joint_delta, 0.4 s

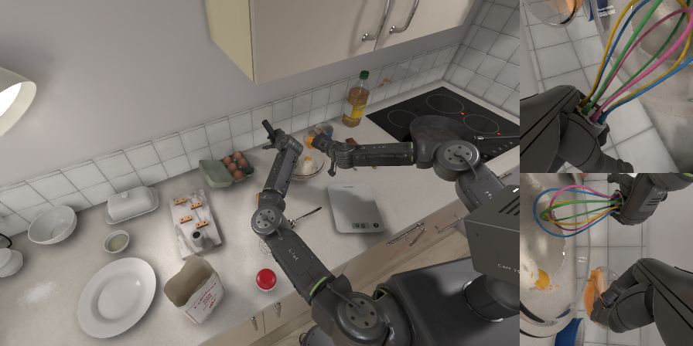R joints 103 5 -118 70 35 -47 46, 719 25 121, 65 -38 -66, 66 71 24, 0, tips 15 31 105, 17 43 106, 4 40 103, -10 41 102, -23 46 92. L joints 76 25 -66 61 29 -51 -24, 782 223 122, 57 62 -54, -70 71 7, 9, tips 13 -2 105, 16 -25 71, 5 -23 66, -7 -20 65, -15 -30 83. Torso joints 680. Base. Camera 10 398 836, 65 -11 -75, -20 -98 -4

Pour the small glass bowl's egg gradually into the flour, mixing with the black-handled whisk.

R500500500501499499501500t501524490i499485494m500498499r500499499l499499499 L500500500501501499500499t499499500i500500498m500500498r500501497l501501499 B500500500
